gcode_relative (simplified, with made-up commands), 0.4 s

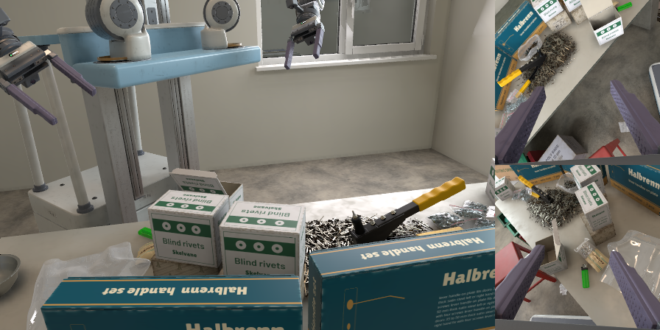R 396 -391 1027, 77 24 -59, -2 -91 -41, 80. L 546 200 1046, 27 -74 -62, -94 -6 -33, 80. Camera 1056 -725 1144, -57 74 -36, 80 60 -5

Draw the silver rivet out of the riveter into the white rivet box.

T1 G91 G1 X24.7 Y-1.4 Z-8.9 A0.7 B1.3 C0.0 S69.0
T2 G91 G1 X13.9 Y-13.8 Z-11.3 A-0.7 B-0.2 C0.5 S73.0
